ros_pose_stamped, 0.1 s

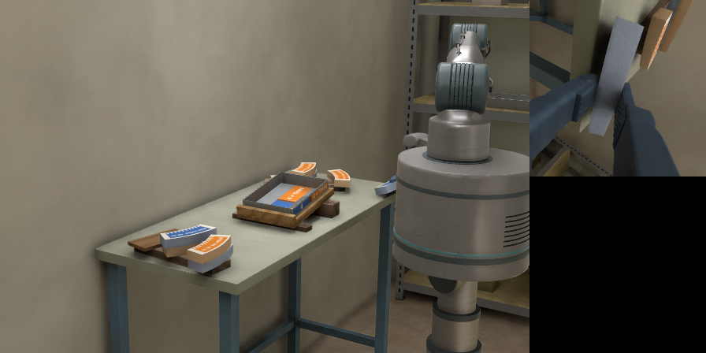R 507 -319 42, 92 13 -37, 36 11 93, 23. Camera -1168 1606 704, 75 -61 -25, -63 -77 1
pose: {position: {x: 0.5068, y: -0.3191, z: 0.0420}, orientation: {x: 0.523, y: 0.642, z: 0.412, w: 0.381}}
gripper: {position: 0.0231}

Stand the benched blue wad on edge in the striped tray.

pose: {position: {x: 0.5075, y: -0.3059, z: 0.0669}, orientation: {x: 0.547, y: 0.637, z: 0.406, w: 0.360}}
gripper: {position: 0.0000}
